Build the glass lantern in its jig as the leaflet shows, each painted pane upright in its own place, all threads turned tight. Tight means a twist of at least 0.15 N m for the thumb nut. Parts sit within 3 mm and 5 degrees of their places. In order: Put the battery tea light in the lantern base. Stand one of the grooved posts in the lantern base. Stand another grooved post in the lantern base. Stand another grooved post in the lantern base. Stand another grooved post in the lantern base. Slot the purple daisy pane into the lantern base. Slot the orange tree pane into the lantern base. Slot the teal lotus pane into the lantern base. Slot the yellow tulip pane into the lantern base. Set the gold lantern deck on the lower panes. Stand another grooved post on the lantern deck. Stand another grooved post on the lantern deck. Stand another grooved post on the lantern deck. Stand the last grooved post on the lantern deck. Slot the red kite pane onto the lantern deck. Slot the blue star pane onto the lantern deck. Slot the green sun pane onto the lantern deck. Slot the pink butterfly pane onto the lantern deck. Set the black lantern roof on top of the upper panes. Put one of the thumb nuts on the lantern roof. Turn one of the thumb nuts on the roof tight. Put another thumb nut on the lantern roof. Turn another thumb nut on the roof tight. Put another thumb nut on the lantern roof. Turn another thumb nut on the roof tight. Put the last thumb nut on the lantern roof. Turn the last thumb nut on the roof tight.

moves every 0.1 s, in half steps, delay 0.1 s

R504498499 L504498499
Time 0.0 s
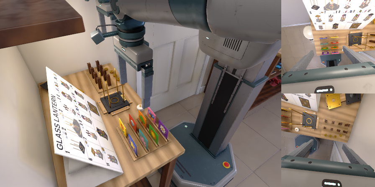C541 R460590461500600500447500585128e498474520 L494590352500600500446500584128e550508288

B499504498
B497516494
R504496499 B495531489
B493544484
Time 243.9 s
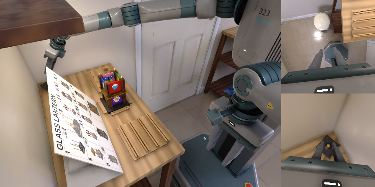C541 R371631445445583503507501600036e490564466 L556615312500600500450501586046e589543235

R498534502502502504500
hold
hold
hold
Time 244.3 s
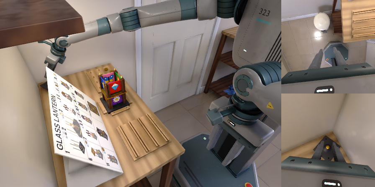C541 R370637446443582505508500600036e490566464 L556615312500600500450501586046e589543235

hold
hold
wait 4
R506496499
hold
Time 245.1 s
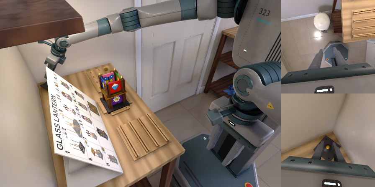C541 R370637446443582505508500600036e490566464 L556615312500600500450501586046e589543235

hold
R504496500
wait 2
R508510503e499500492
R510524505
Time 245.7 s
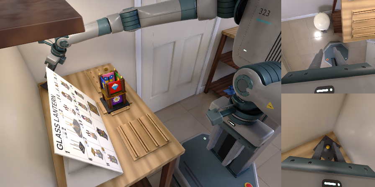C541 R370637446443582505508500600036e490566464 L556615312500600500450501586046e589543235

R509536507
R508540505
R506540500
R504534498
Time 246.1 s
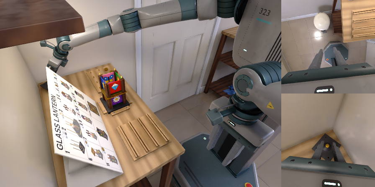C541 R371643447443582505508500600036e490569463 L556615312500600500450501586046e589543235

R504522498
hold
hold
hold
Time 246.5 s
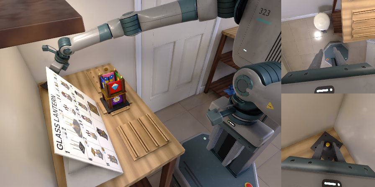C541 R370647447443582505508500600036e490570461 L556615312500600500450501586046e589543235

R504496498500500502473
hold
R506496500
hold
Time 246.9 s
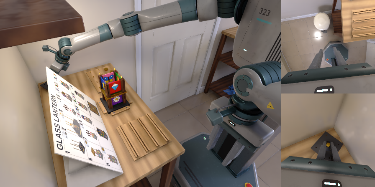C541 R370647447443582505508500600017e490571461 L556615312500600500450500586046e589543235

hold
hold
R504472500
R504444498
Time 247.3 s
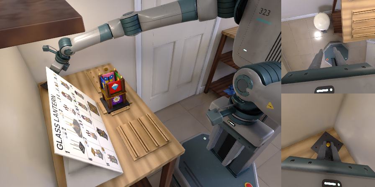C541 R371647447443582505508500600017e491570462 L556615312500600500450501586046e589543235

R504406498500500500500
R514382495
R537376487500504500500
R562384477500508500500e514448571
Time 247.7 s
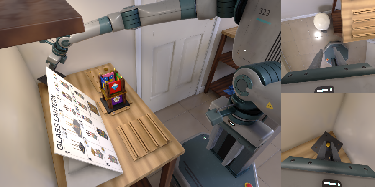C541 R372631446443582505509500600017e491563471 L556615312500600500450501586046e589543235

R591404465500512500500
R610424459500514500500
R620436454498516500500
R624442452498516498500
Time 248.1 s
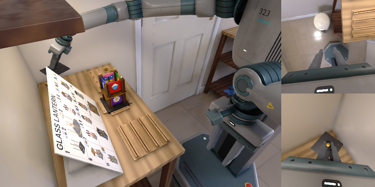C541 R388617440443581510517500599017e496557484 L556615312500600500450500586046e589543234

R626444452500516498500
R626444452500516498500
R624444452500516500500e505484512
R624444452500516500500e500482504
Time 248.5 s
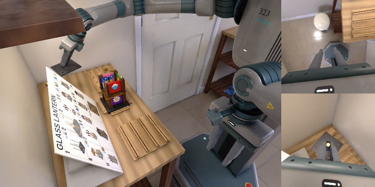C541 R409608432444582515526500597017e498554490 L556615312500600500450501586046e589543235

R626446452500516500500e496484498
R628454452500518498500e491492487
R631466451500518498500e486498477
R633478449500518498500e482502470
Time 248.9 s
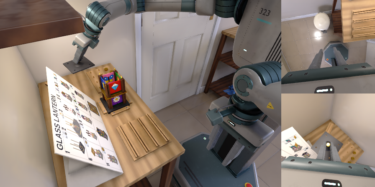C541 R429600424446582520535500594017e498552489 L556615312500600500450501586046e589543235

R635488447500518498500e477506458
R635494449500518500500e474490454
R629498450500518500500e469470443
R618502456500516498500e468456445
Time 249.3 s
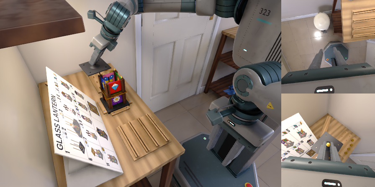C541 R451599416448581525544501590017e494551483 L556615312500600500450501586046e589543235

R593504464500512498500e472454448
R566510475500508498500e479460458
R539516487e488472475
R521520494e493486483
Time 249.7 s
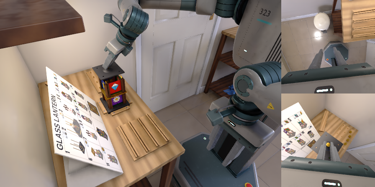C541 R463601411449582528549500587017e491545477 L556615312500600500450500586046e589543235

hold
R506508500
hold
hold
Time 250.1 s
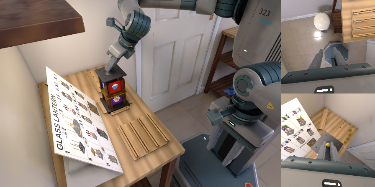C541 R464603411450582528549500587017e491543476 L556615312500600500450500586046e589543235

hold
hold
hold
hold
R500498500
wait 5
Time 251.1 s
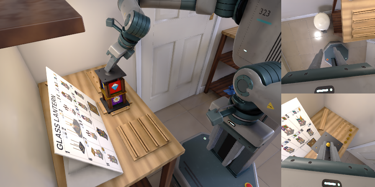C541 R464604411450582528549500587017e491544476 L556615312500600500450500586046e589543235

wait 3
R504498498
R504502498e497490490
R504506498502502502500e495488492
R504506500e495486490
R504506500e497488492
R502508500500500500500e498490498
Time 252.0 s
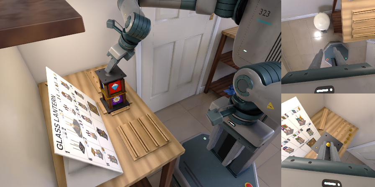C541 R464605411450581529550500587017e490542475 L556615312500600500450500586046e589543235

R502506500e498488496
hold
hold
hold
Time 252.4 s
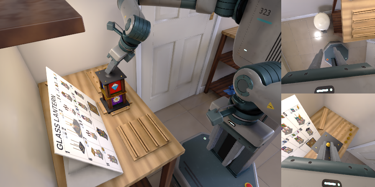C541 R464607411450581529550500587017e490540475 L556615312500600500450500586046e589543235

hold
R502502500
R502508500
R502514500
R504514500
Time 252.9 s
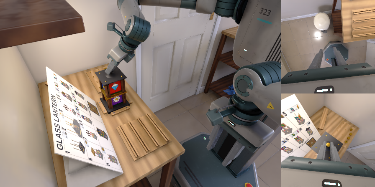C541 R464608411450582529550500587017e490541475 L556615312500600500450500586046e589543235

hold
R502502500500500500500
hold
hold
R502500500500500500519
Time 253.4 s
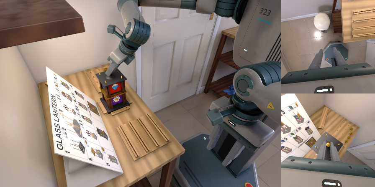C541 R464609411450582529550500587017e490542475 L556615312500600500450500586046e589543235

hold
hold
hold
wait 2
R502474500
